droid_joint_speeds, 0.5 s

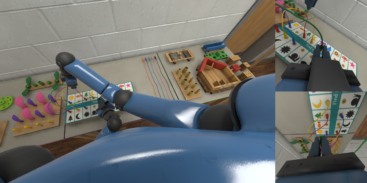R joints -48 50 63 13 -97 -49, 495 314 209, 3 35 -93, -98 -16 -9, 11. L joints -47 -27 132 -64 -79 80, 393 171 146, 84 39 -37, 48 -86 16, 11. Torso joints 603. Base. Camera 92 -13 769, 45 -9 -89, -20 -98 0

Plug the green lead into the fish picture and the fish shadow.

[-0.06, -0.15, -0.41, 0.23, 0.68, 0.12, 1.00, 0.15, 0.06, -0.20, 0.18, -0.04, -0.17, 1.00, 0.000, 0.000, 0.000, 0.000]
